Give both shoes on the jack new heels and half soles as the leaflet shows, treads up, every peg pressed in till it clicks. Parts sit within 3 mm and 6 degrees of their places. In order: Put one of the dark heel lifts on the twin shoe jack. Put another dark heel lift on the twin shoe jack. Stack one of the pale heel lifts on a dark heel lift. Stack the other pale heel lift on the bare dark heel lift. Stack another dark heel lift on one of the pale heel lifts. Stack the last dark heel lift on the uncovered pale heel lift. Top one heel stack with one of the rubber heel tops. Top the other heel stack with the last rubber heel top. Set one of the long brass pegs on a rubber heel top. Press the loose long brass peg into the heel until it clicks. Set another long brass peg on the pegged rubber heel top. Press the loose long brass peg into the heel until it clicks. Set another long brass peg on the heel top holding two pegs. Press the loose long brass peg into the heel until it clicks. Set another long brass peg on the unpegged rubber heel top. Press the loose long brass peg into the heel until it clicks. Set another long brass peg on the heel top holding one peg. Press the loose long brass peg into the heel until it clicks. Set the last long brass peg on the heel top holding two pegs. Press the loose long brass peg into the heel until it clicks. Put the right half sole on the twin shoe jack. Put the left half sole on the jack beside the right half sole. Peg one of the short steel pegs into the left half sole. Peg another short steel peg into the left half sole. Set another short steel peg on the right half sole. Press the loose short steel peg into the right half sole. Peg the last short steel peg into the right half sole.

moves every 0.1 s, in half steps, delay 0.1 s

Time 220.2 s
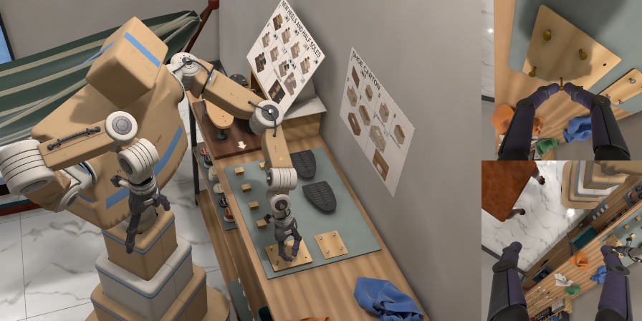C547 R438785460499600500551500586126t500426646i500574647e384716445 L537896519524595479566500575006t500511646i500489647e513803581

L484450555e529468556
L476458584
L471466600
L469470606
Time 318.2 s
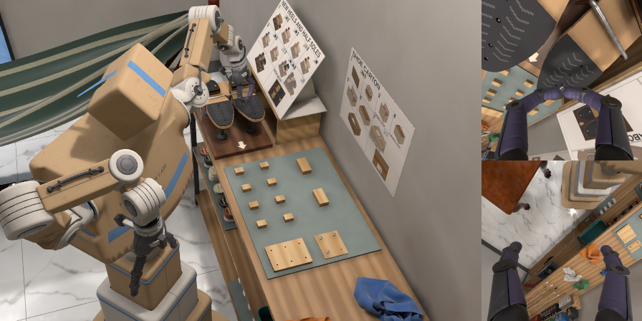C547 R445785431499600500551500586126t500426646i500574647e391717416 L503865679528595485545501589003t500511631i500491631e465760646

L496512515
hold
L498498500
hold
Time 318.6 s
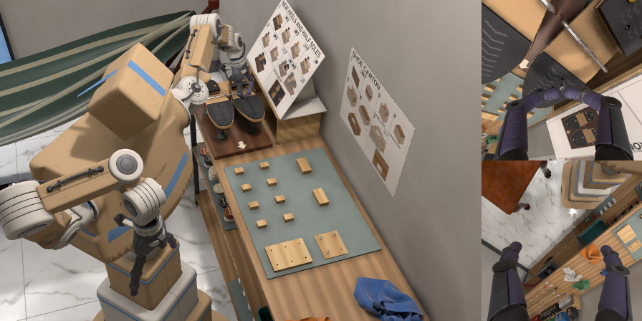C547 R444785431499600500551500586126t500426646i500574647e391717416 L503868685528595486545500589003t500511631i500491631e466767647

hold
hold
hold
L499498496
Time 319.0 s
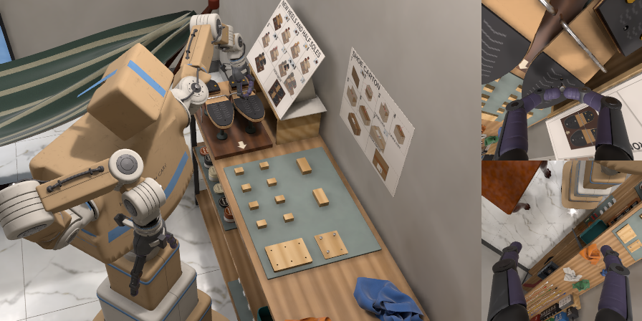C547 R445785432499600500551500586126t500426646i500574647e391717416 L503868686528595486545500589004t500511631i500491631e466767647

L501498496
hold
L498496498
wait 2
L496498501
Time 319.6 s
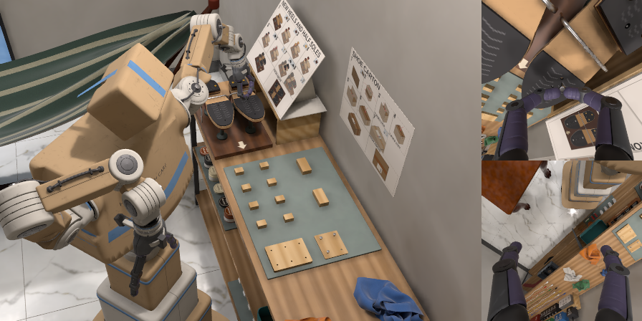C547 R445785431499600500551500586126t500426646i500574647e391717416 L504868685528595486545500590004t500511631i500491631e466766647

L494500501
L494502501
L494502503
L494502501
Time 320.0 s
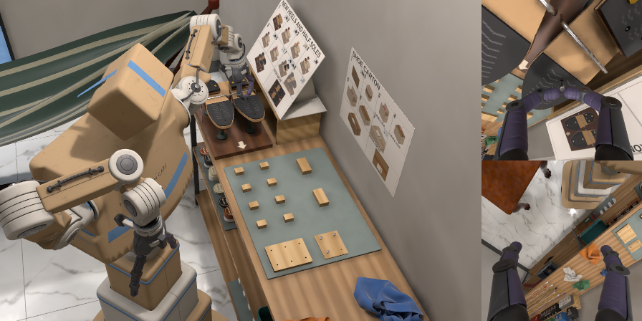C547 R445785431499600500551500586126t500426646i500574647e391717416 L503869686528595486545500589004t500511631i500491631e466767647

L496502499
L498502498
hold
L498500498
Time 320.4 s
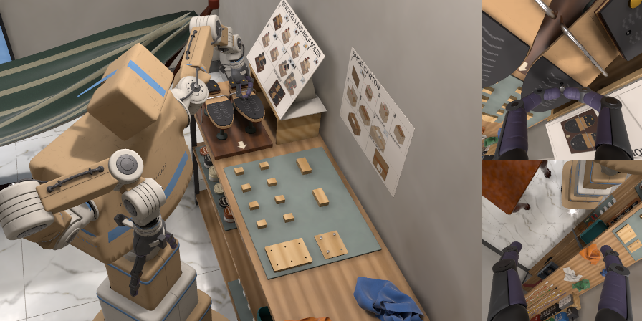C547 R444785431499600500551500586126t500426646i500574647e391717416 L503870686528595486545500589004t500511631i500491631e465768648

hold
hold
hold
hold
L500498498
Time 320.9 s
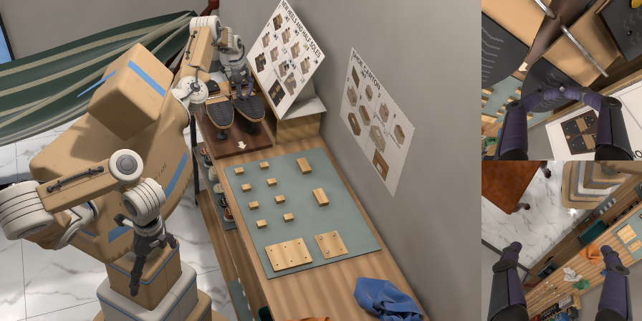C547 R444785431499600500551500586126t500426646i500574647e391717416 L503870686528595486545500589004t500511631i500491631e465769648

L500502498
L500506498
hold
L498502498
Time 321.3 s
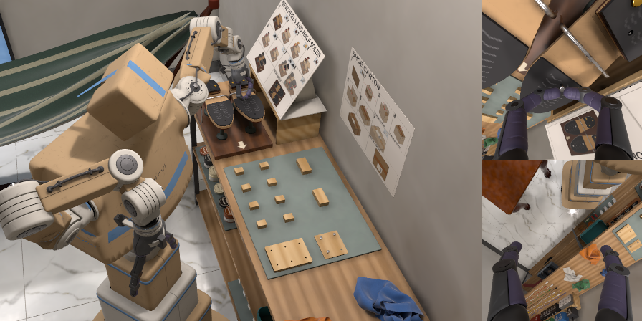C547 R444785431499600500551500586126t500426646i500574647e391717416 L503871686528595486545500589004t500511630i500491631e466769648

Li500505497
Li500506497
Lt500496498i500507496
Lt500494497i500510494
L498500498t500493496i500511493e492504501
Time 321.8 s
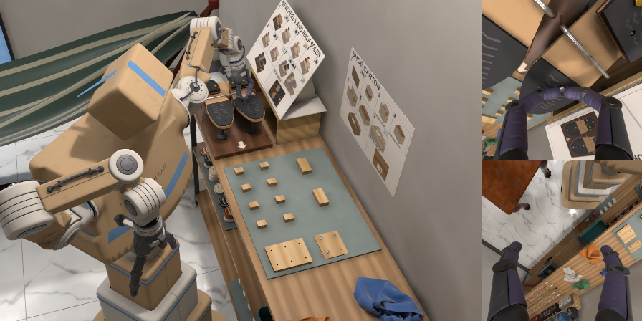C547 R445785431499600500551500586126t500426646i500574647e391717416 L503871686528595486545500589004t500511630i500491631e466770648

L498502498i500512493
L498504498
L498506498
L498508498
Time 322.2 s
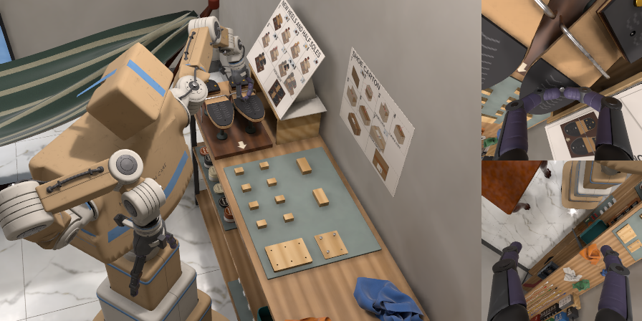C547 R444785431499600500551500586126t500426646i500574647e391717416 L503871686528595486545500590004t500511630i500491631e465770648

L498512498
L498514498
hold
hold
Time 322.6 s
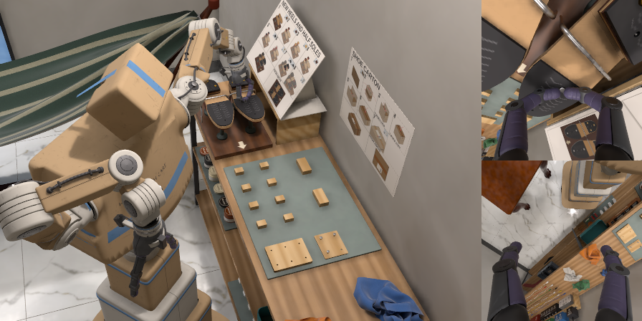C547 R444785431499600500551500586126t500426646i500574647e391717416 L503873686528595486545500589004t500511630i500490630e465772648

L496500499t500495498i500509496
L496496499t500498500i500503499
Lt500501500i500499500
L496494499t500503500i500497500
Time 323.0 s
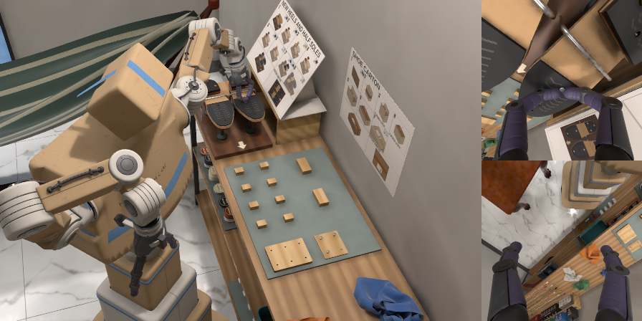C547 R445785431499600500551500586126t500426646i500574647e391717416 L503873686528595486545500589004t500511630i500491631e465771648

L496488499t500505500i500496500
L498482498t500503500i500495500
hold
L500492498
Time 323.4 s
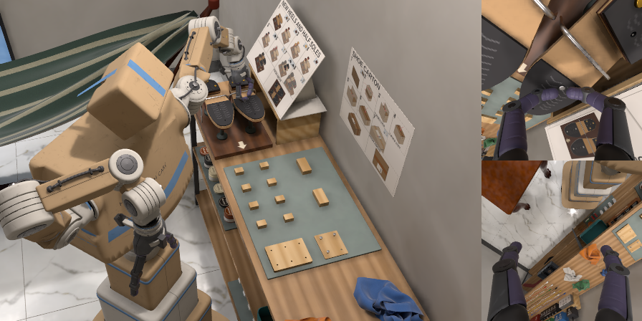C547 R445785432499600500551500586126t500426646i500574647e391717416 L503871686528595486545500590012t500515630i500487630e464770648

Lt500501500
L498496498
Lt500494500i500505500
Lt500495500
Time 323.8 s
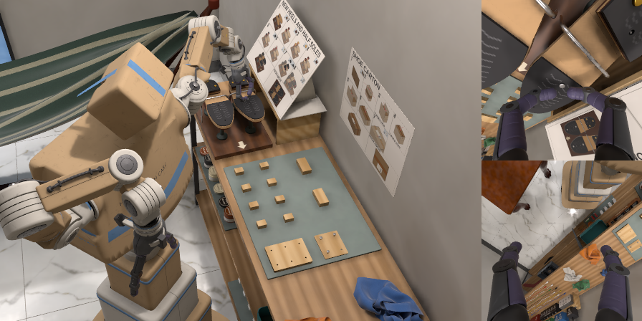C547 R445785431499600500551500586126t500426646i500574647e391717416 L503871686528595486545500589014t500516630i500485630e465769648

Lt500495500i500505500
Lt500497500i500505500
Lt500497500i500505500
Lt500497500i500505500
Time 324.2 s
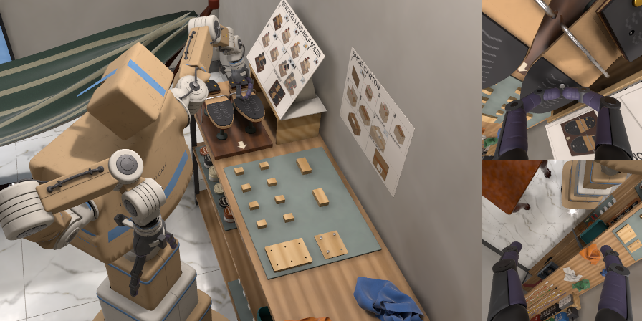C547 R445785431499600500551500586126t500426646i500574647e391717416 L503871686528595486545500589001t500509630i500491631e464769648

Lt500496500i500504500
L498502498t500500499i500502499
L498506498t500498499i500504498
L498508498
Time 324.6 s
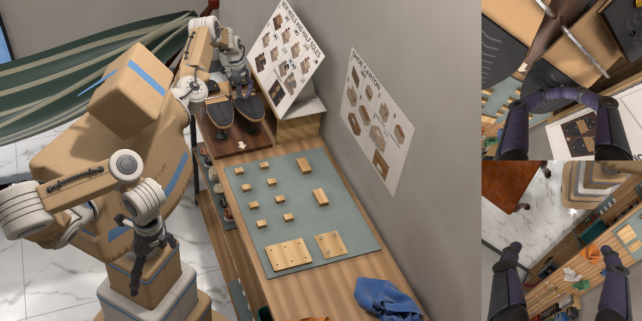C547 R445785431499600500551500586126t500426646i500574647e391717416 L503871686528595486545500589000t500508630i500494631e464770648

L498508498i500504498
L498506498t500497499i500505498
Lt500495497i500509495
Lt500494497i500510494
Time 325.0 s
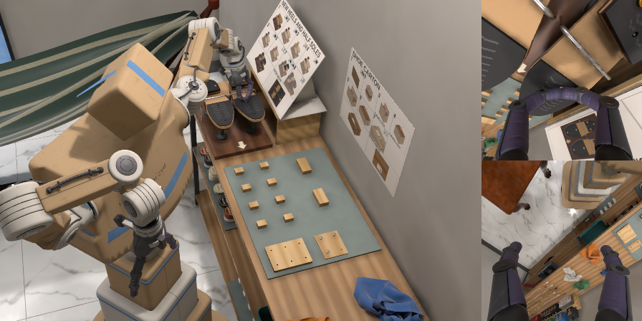C547 R444785431499600500551500586126t500426646i500574647e391717416 L503872686528595486545500589000t500507629i500494630e465771648

hold
L498500498i500510495
L497478494t500498499i500505497
L498456484t500505501i500496500
L498458448t500510502i500489501e478436491
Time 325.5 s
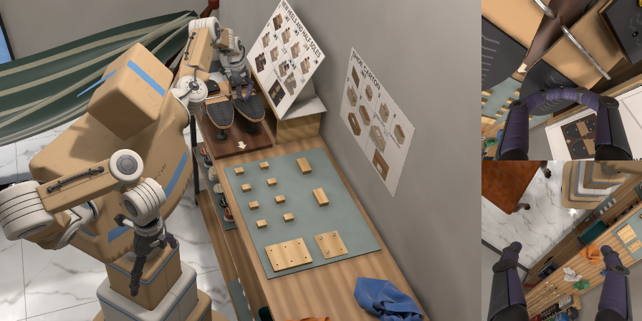C547 R445785432499600500551500586126t500426646i500574647e391717416 L503871686528595486545500590000t500507629i500495630e465769648

L498474409i500489501e474434488
L499488389t500506500e480442485
L499494385
L503498386
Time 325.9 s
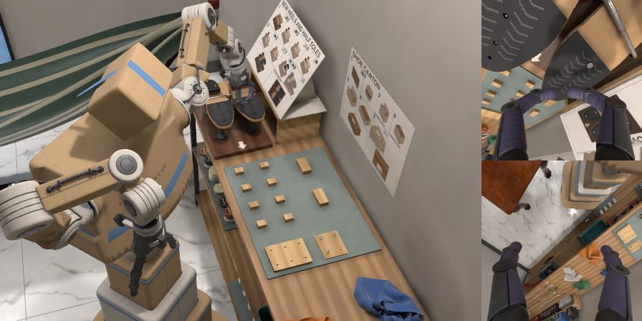C547 R444785431499600500551500586126t500426646i500574647e391717416 L503866670528595487545499590015t500516631i500485631e460756645

L509502385
L520508390
L530512392
L541518399
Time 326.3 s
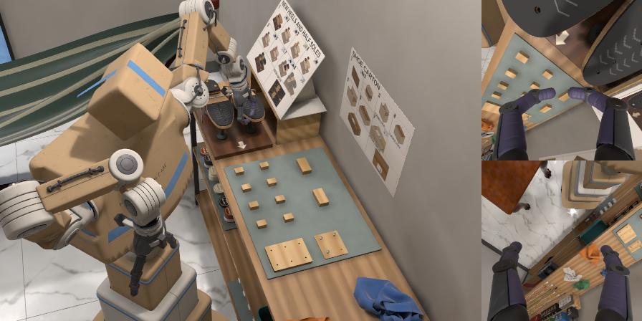C547 R444785431499600500551500586126t500426646i500574647e391717416 L505867646528595487545499589017t500517630i500483631e460750643

L550522405
L557524410
L560526414
L562526414
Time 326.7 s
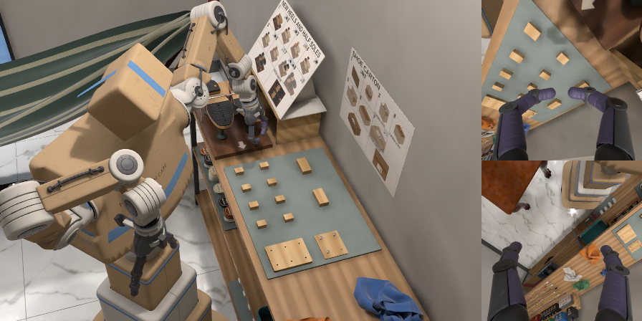C547 R445785431499600500551500586126t500426646i500574647e391717416 L516872626527595487545500589017t500517630i500483631e470756644

L561526412
L560526414
L562528414
L562526416
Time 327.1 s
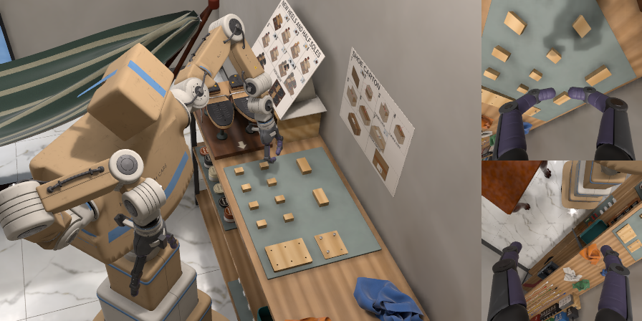C547 R445785431499600500551500586126t500426646i500574647e391717416 L529878608527595486545500589017t500517630i500483631e484768642

L562526414
L560526414
L560526416500500500500
L560526416
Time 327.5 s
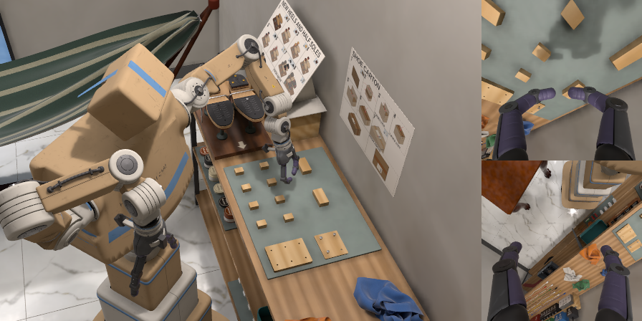C547 R445785431499600500551500586126t500426646i500574647e391717416 L543885589527595486545500589017t500517630i500483631e498783635

L560526416e560554430
L562526414
L564524413
L560526414
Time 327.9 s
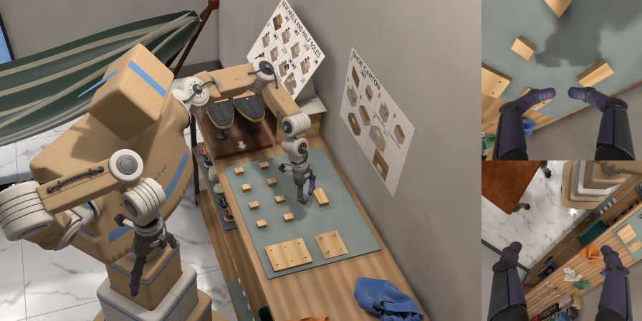C547 R445785431499600500551500586126t500426646i500574647e390717416 L557891571527595486545501589017t500517630i500483631e511795620

L560526416
L562526416
L557524421
L540516441
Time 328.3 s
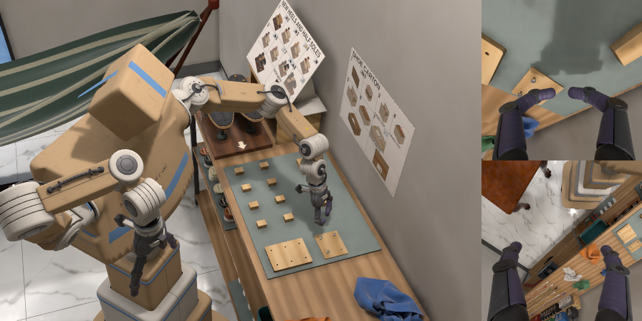C547 R445785431499600500551500586126t500426646i500574647e390717416 L570897553527595486545501589017t500517630i500483631e519804600

L520506471
L505500491
hold
L498498502500500498500
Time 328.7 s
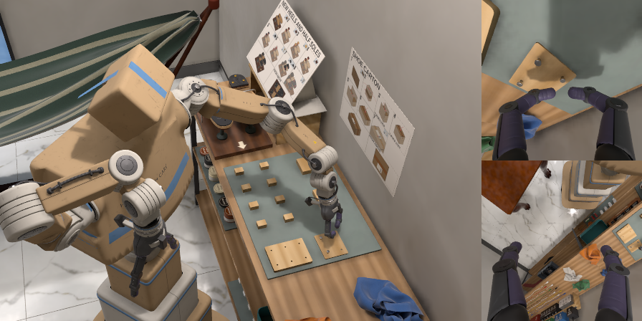C547 R445785431499600500551500586126t500426646i500574647e390717416 L576900545527595486545500589017t500517630i500483631e522807588

hold
hold
L496508501
L496518501
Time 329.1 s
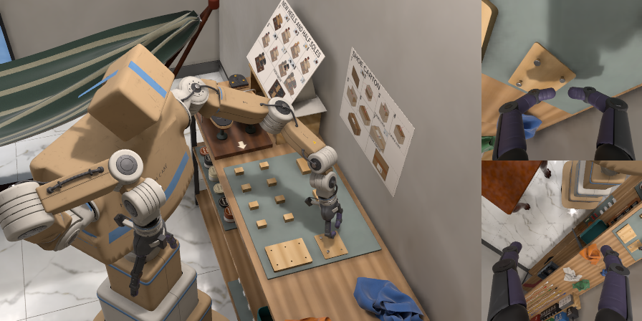C547 R445785431499600500551500586126t500426646i500574647e390717416 L576900545528595486545500589017t500517630i500483631e522807588

L496522501
L498518500
L498510500
hold
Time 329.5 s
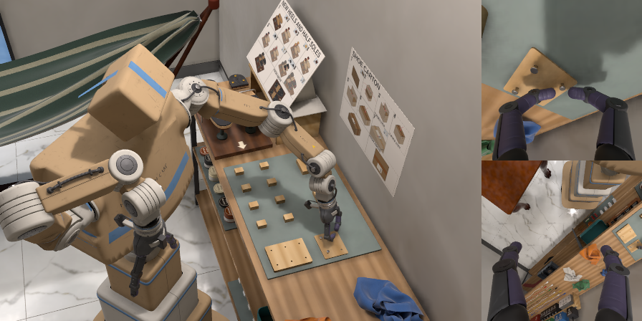C547 R445785431499600500551500586126t500426646i500574647e390717416 L576905545528595486545500589017t500517630i500483631e521809586

hold
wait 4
L496496501
hold
hold
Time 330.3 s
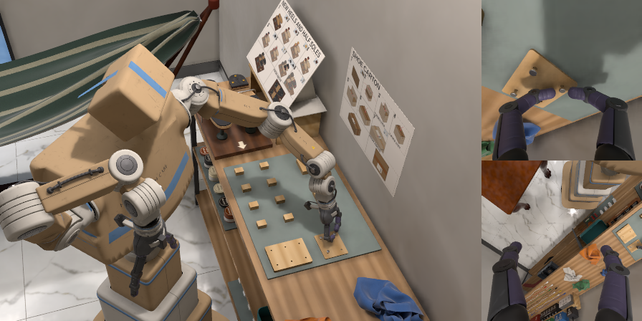C547 R445785431499600500551500586126t500426646i500574647e390717416 L576906545528595486545500589017t500517630i500483631e521810586

hold
Lt500494500i500505500
L498494500
Lt500495500i500505500
Lt500497500i500505500
Lt500497500i500505500
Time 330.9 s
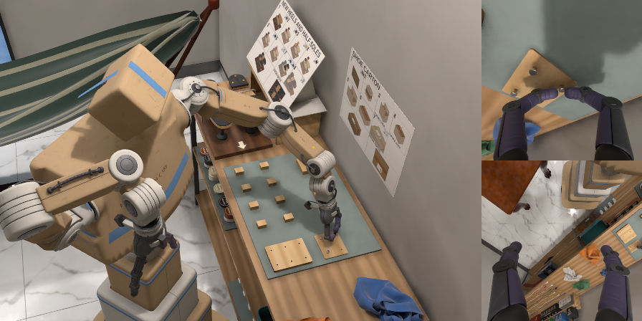C547 R445785431499600500551500586126t500426646i500574647e390717416 L576905545528595486545500589007t500512630i500488631e521810586

Lt500497500i500505500
Lt500500499i500502498
Lt500499498i500505497
hold
